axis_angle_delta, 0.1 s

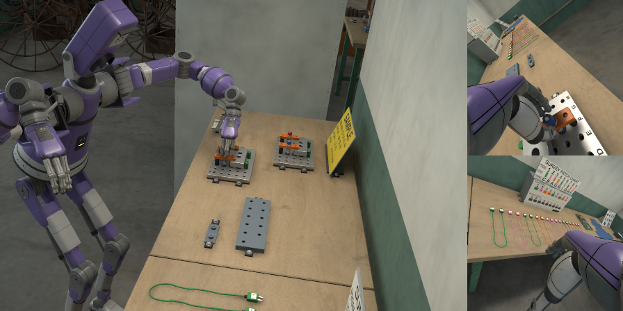R 375 -406 318, 0 0 -100, 92 -38 0, 96, tips 15 -12 123, 21 106 124, 4 106 125, -13 107 122. L 467 340 90, -1 1 -100, -37 93 1, 25, tips 15 -27 124, 24 -66 125, 7 -67 126, -10 -40 66. Base. Camera 1193 -1091 954, -38 79 -48, 88 47 7

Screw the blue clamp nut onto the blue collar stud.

right position: 0.0 0.0 0.0; thumb: 0.0 0.0 0.0
left position: 0.0 -0.1 0.0; rotation: -0.01 -0.02 1.00 22.1; gripper: 2.5; thumb: 0.0 0.0 0.0; index: 0.0 0.0 0.0; middle: 0.0 0.0 0.0; ring: 0.0 0.0 0.0
base: 0.0 0.0 0.0
